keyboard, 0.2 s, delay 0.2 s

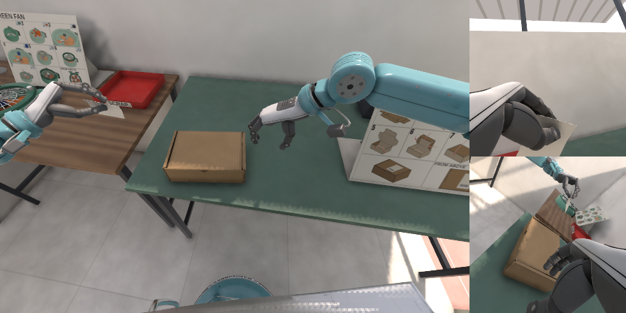R 92 359 320, -3 100 1, -95 -3 32, 56, tips 15 11 124, 21 82 125, 4 82 126. L -347 289 393, 74 49 46, -1 69 -72, 5, tips 15 -37 124, 21 -57 125, 4 -57 125. Base. Camera 511, 0 80 60, 100 0 0

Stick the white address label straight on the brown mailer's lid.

R> a12 f1 w22 i1 e4 j2 x35 thumb 0 5 0 index 0 -8 0 middle 0 -9 0 L> d46 s3 e3
